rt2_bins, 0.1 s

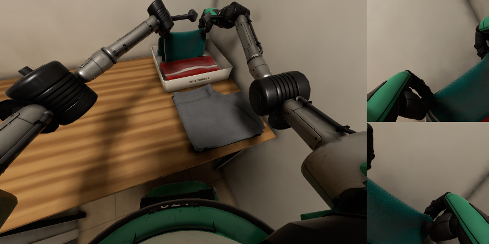R 832 -191 145, 44 18 -88, 86 19 47, 4, tips 16 43 122, 21 62 126, 3 62 126, -13 53 122, -28 55 109. L 786 -12 161, 48 -3 -88, -88 -8 -47, 3, tips 16 -42 123, 20 -60 126, 4 -59 125, -13 -52 122, -28 -54 109. Base. Head -7 49. Camera 151 -9 432, 51 -8 -86, -12 -99 2

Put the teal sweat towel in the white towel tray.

0 127 128 127 128 129 128 255 128 128 128 128 128 128 128 128 128 128 128 128 128 128 128 126 127 127 128 130 128 255 128 128 128 128 128 128 128 128 128 128 128 128 128 128 128 128 128 128 128 128
